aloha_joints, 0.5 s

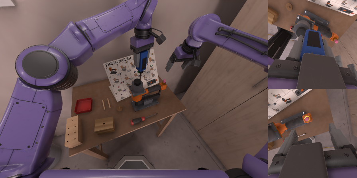R joints 131 48 67 94 -39 -102 63, 552 -228 314, 26 5 -97, 19 -98 0, 84. L joints 125 -5 72 46 86 124 -139, 541 -37 354, 0 -2 -100, 59 -81 1, 46. Torso joints 710. Base. Head 0 49. Camera 126 0 623, 66 0 -75, 0 -100 0
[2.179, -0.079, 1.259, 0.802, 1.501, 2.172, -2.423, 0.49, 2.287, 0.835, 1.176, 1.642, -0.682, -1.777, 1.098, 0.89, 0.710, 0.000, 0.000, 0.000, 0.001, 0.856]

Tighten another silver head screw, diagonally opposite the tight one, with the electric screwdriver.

[2.162, -0.081, 1.257, 0.803, 1.503, 2.165, -2.420, 0.39, 2.284, 0.832, 1.177, 1.634, -0.681, -1.777, 1.093, 0.89, 0.710, 0.000, 0.000, 0.000, 0.001, 0.856]
